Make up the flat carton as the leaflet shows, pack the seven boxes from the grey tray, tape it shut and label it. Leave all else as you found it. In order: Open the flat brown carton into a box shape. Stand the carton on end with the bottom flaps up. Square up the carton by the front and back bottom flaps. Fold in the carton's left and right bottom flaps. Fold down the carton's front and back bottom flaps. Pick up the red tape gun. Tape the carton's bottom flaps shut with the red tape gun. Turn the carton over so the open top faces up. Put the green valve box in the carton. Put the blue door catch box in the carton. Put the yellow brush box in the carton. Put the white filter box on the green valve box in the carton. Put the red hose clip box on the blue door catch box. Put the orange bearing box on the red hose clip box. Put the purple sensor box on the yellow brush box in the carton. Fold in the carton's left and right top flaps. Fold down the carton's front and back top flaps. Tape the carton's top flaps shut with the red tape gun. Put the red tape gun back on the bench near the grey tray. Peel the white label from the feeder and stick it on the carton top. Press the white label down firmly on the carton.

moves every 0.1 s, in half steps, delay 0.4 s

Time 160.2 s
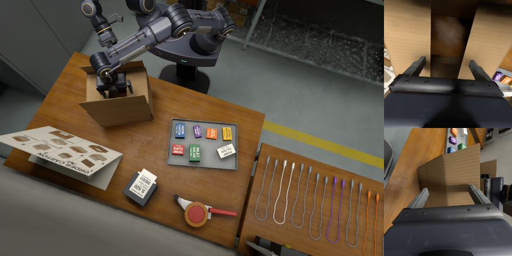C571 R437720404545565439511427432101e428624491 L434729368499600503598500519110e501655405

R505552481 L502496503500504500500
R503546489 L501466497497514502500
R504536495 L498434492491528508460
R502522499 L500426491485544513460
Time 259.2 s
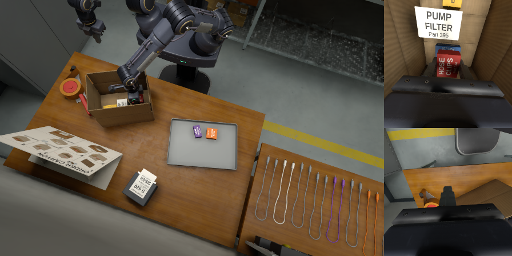C571 R402729440500600500595500470000e431623496 L450761375500600500484500599049e503651406

L501504502e492502507
L503500501500500500500e498502501
Le500502500
L503498501
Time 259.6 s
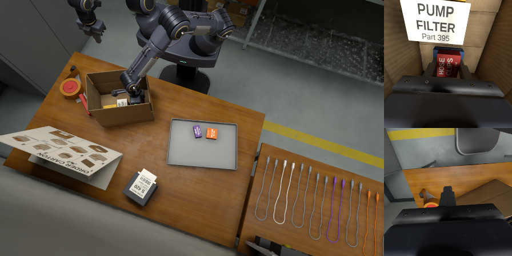C571 R402729440500600499595500470000e431623496 L450770375500600500483500599049e497656405

hold
hold
hold
hold
L503472501
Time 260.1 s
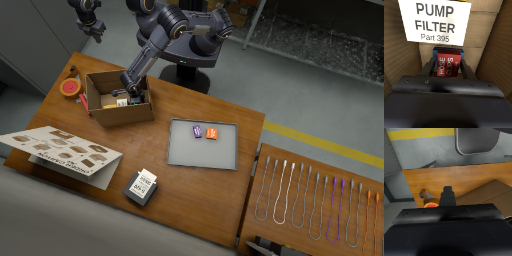C571 R402729440500600500595500470000e431624496 L450770375500600500483500599061e497657405

L503438501
L501392502
L501356502
L503342501
L507344501
L518360495500502500500
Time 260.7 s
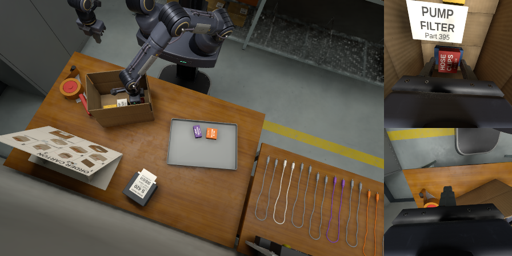C571 R402729440500600500595500470000e431624496 L450764375500600500483500599061e499653407

L535386489500506500500
L569440475502506499500e561470493
L597486464502506499513e567476485
L608522460500508500500e565482484
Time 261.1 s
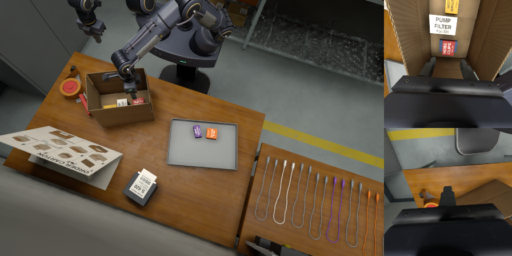C571 R403729440500600500595500470000e431624496 L450732375500600500483500599061e510639414

L606536461500508500500e557490484
L606542461500508500500e554494481
L605542462500508500500
L606542464500508500500
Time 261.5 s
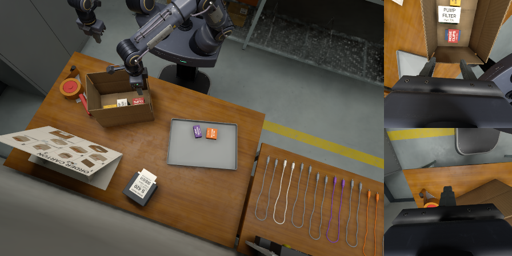C571 R403729440500600500595500470000e431623496 L466718369499600500488500599061e526631414

L605542462499508498500
L605542462499508498500
L606542461500510500500
L606542461500510500500
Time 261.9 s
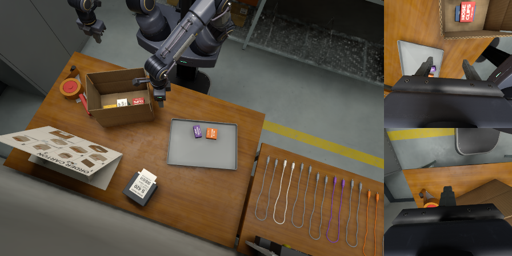C571 R403729440500600500595500470000e431623496 L486726361499600500494500600074e535631411

L605542462500508500500
L605542462500508500500
L605544462500508500500
L598548463500506500500
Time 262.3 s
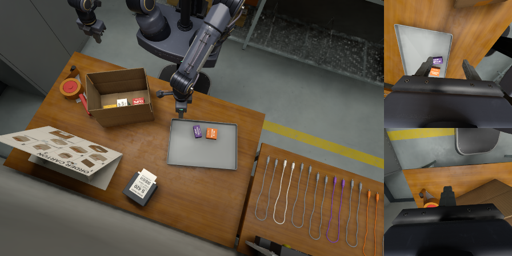C571 R403729440500600500595500470000e431623496 L509736353500600500501500600074e544632407

L593558466499506498500
L572570473497508499500e530542456
L544572484498508501500
L524548493
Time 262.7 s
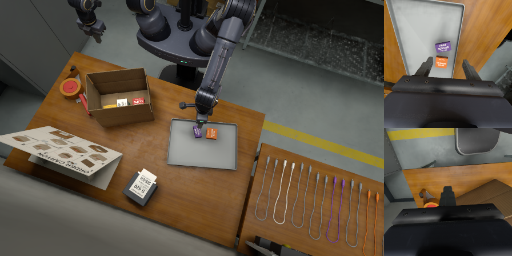C571 R403729440500600500595500470000e431623496 L534747343499600501508499600074e554637398

hold
hold
L499498503
L500504500
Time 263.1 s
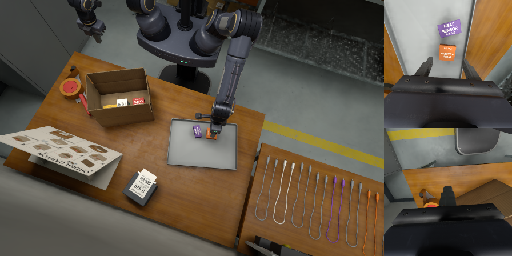C571 R403729440500600500595500470000e431623496 L547760338499600500512500599074e559644391

L500532500
L498560501
L499568503
L501558502
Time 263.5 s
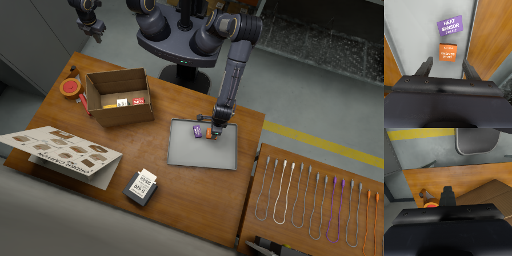C571 R403729440500600500595500470000e431623496 L548762338499600500513500599074e559645390

L501542502
L499526503500500500497
L498512501
hold
